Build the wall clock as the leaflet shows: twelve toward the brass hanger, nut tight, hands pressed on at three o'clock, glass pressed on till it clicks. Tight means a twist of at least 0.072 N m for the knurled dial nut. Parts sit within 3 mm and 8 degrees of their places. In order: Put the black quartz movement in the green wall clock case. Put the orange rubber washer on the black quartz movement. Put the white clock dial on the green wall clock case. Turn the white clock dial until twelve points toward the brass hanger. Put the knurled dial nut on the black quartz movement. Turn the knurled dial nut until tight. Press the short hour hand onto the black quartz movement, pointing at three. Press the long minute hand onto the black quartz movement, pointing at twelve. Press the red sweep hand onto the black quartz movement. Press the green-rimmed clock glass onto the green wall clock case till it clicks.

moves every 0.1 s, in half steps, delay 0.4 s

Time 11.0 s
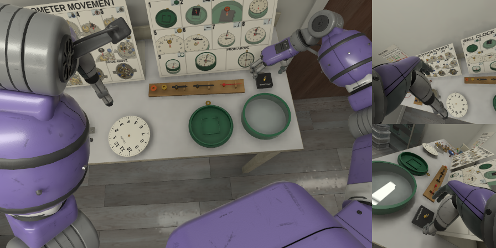C571 R560677358500600500400500494074t515502625i524592626m506592625r490540566e605634294 L453585305500600500555500417096t515512623i521394624m504394625r487393622e446589236

Re505472502
Re504476502
Re502478501
Re501476503
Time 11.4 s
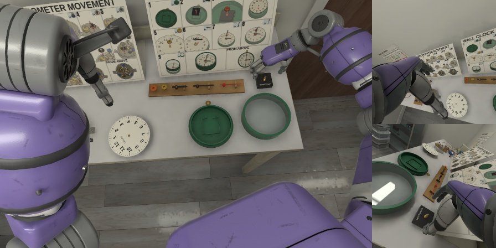C571 R560677358500600500400500494074t515502625i524592626m506592625r490540566e607628294 L453585305500600500555500417096t515512623i521394624m504394625r487393622e446589236

Re498478504
hold
hold
hold
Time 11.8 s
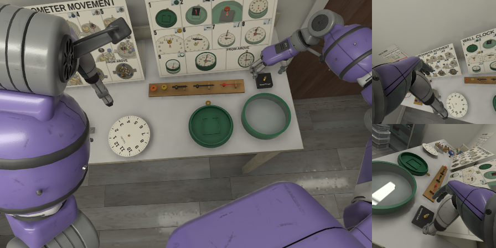C571 R560677358500600500400500494074t515502625i524592626m506592625r490540566e608622295 L453585305500600500555500417096t515512623i521394624m504394625r487393622e446589236

hold
R500518500
R502538501
R502542501
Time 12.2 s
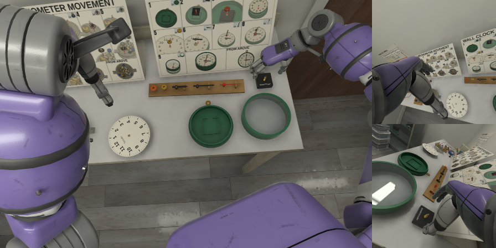C571 R560677358500600500400500494074t515502625i524592626m506592625r490540566e608620295 L453585305500600500556500417096t515512623i521394624m504394625r487393622e445589236

R500540500
R500534500
R500530500
R500518500
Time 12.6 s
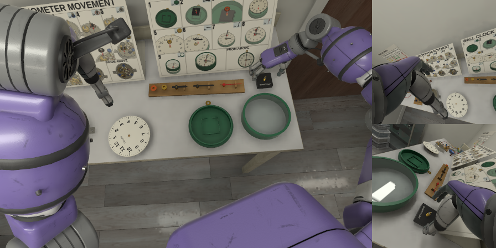C571 R560682358500600500400500494074t515502625i524592626m506592625r490540566e607621295 L452585305500600500556500417096t515512623i521394624m504394625r487393622e445589236

hold
R500500500
Rt500505500i500496500m500495500
hold
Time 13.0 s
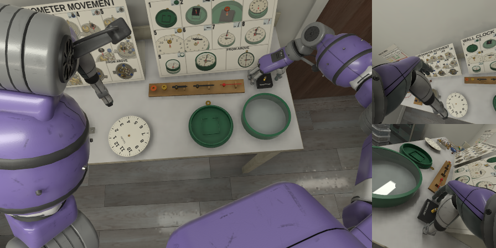C571 R560689358500600500400500494074t515502625i524592626m506592625r490540566e605624296 L453585305500600500555500417096t515512623i521394624m504394625r487393622e445589236

Rm500495500
Rt500504500i500496500m500495500
Rt500504500i500496500m500495500
Rt500504500i500496500m500495500
Rt500504500i500496500m500495500
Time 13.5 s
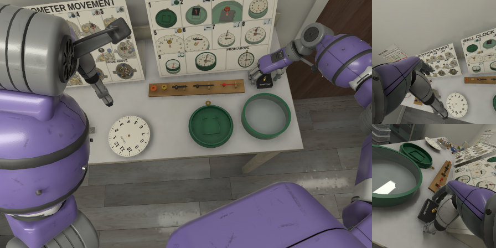C571 R560689358500600500400500494067t515506625i524588626m506587625r490540566e605624296 L453585305500600500555500417096t515512623i521394624m504394625r487393622e446589236

Rt500504500i500496500m500495500
Rt500504500i500495500m500495500
Rt500499500i500495500m501500500
Ri500495500m500501500
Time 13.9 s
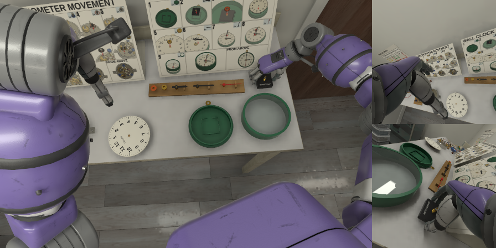C571 R560689358500600500400500494057t515510625i524584626m506582625r490540566e605624296 L453585305500600500555500417096t515512623i521394624m504394625r487393622e446589236

Rt500503500i500499500m500498500
Rt500511499i500498499m500495499r500500498
Rt501517498i499495499m500492498r500500497
Ri499494499
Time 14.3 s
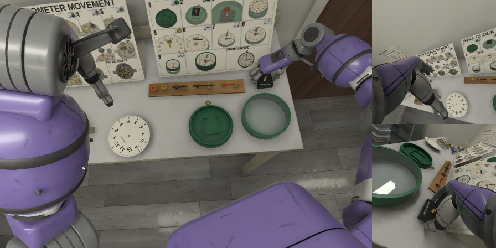C571 R560689358500600500400500494054t515510625i524579626m506580626r490540566e605624296 L453585305500600500555500417096t515512623i521394624m504394625r487393622e446589236

Rt501516498i499492499m500491498r500500497
Rr500500497
R500496500
R500490500r500501497e502488501
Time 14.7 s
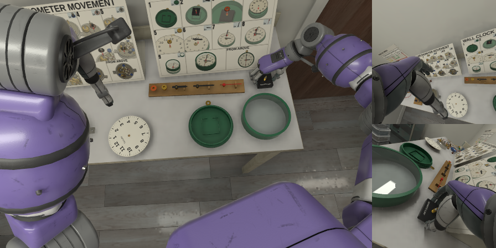C571 R560689358500600500400500494051t515512624i524579625m506579625r490540564e605624296 L453585305500600500555500417096t515512623i521394624m504394625r487393622e446589236

R500472500
R500444500
R500444500r500501497
R500472500500498500500
hold
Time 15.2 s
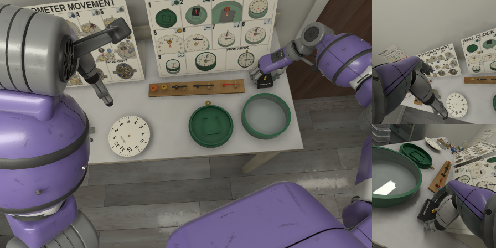C571 R560688358500600500400500494051t516513624i524579625m506579625r490540560e605624296 L453585305500600500556500417096t515512623i521394624m504394625r487393622e446589236

Rr500501499
hold
R501478489
R501442474
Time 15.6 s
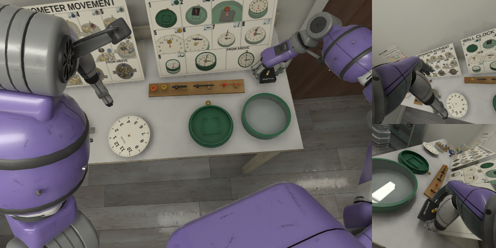C571 R560679358500600500400500494051t516513624i524579625m506579625r490542557e607620295 L453585305500600500555500417096t515512623i521394624m504394625r487393622e446589236

R497434453
R487460432502500501500
R461484425
R433496434
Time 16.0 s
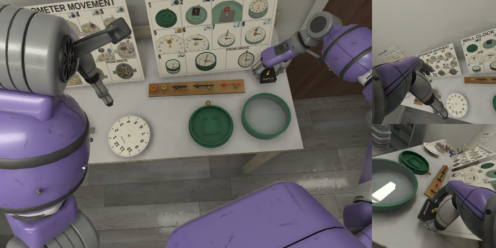C571 R560678358500600500400500494051t516513624i524579625m506579625r490543556e608620295 L452585305500600500555500417096t515512623i521394624m504394625r487393622e446589236

R414500443499500502500
R407502444
R408500443e482496516
R411498444e478490519
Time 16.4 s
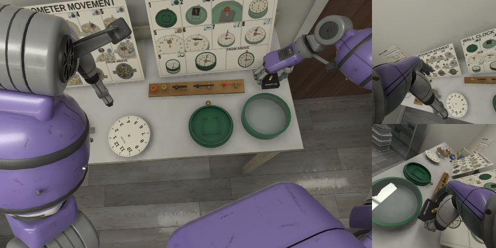C571 R556668345500600502400500494051t516513624i524579625m506579625r490543556e619616287 L453585305500600500555500417096t515512623i521394624m504394625r487393622e446589236

R410502446501500503500e473496521
R410508446
R418522449
R423544452
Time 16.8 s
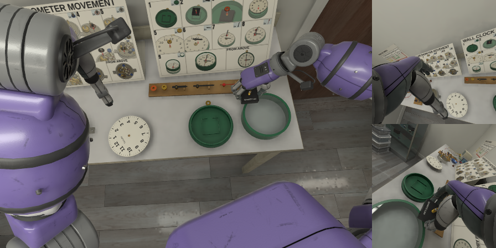C571 R537669333500600501400500494051t516513624i524579625m506579625r490543556e617616289 L452585305500600500556500417096t515512623i521394624m504394625r487393622e446589236

R438554463502500501500
R453560472
R474546484
R490524493e491502505
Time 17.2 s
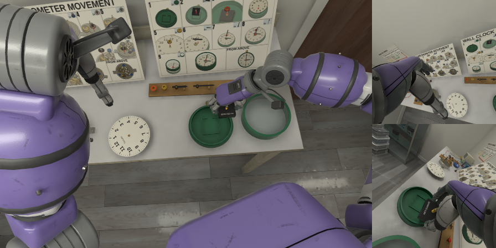C571 R519671321499600502400499494051t516513624i524579625m507579625r490543556e610616294 L453585305500600500556500417096t515512623i521394624m504394625r487393622e446589236

hold
R500498500
hold
R500502500
